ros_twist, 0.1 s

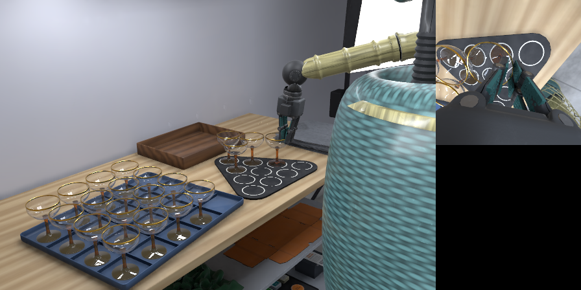R 656 -463 119, 11 2 -99, -98 -15 -12, 11. Camera -215 770 631, 66 -67 -34, -72 -69 -3

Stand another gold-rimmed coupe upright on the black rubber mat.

twist: {linear: {x: -0.001, y: -0.007, z: -0.008}, angular: {x: 0.00, y: 0.00, z: 0.00}}
gripper: {position: 0.000}
